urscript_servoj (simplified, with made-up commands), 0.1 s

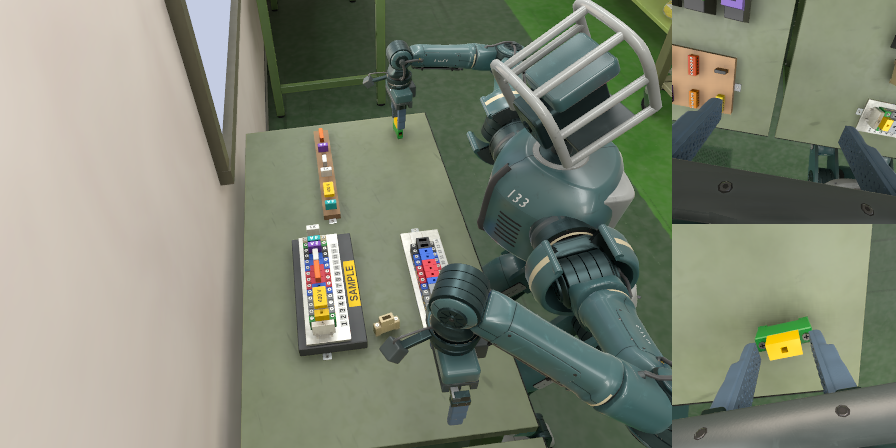R joints 102 113 -93 116 -91 100 -4, 246 -529 52, 0 0 -100, 11 -99 0, 47. L joints 165 69 -132 101 -61 115 -152, 338 401 279, 0 -1 -100, -1 -100 1, 110. Torso joints 259. Base. Camera 481 772 1028, -1 -68 -73, -99 9 -7
right: servoj([1.7845, 1.9712, -1.6240, 2.0185, -1.5878, 1.7411, -0.0660])
right: rq_move(147)
left: servoj([2.8815, 1.2120, -2.3035, 1.7546, -1.0709, 2.0125, -2.6516])
left: rq_move(0)
set_torso([0.259])
set_base([0.000, 0.000, 0.0000])

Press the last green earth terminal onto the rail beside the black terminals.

right: servoj([1.7832, 1.9729, -1.6273, 2.0200, -1.5905, 1.7341, -0.0663])
set_base([0.000, 0.000, -0.0001])
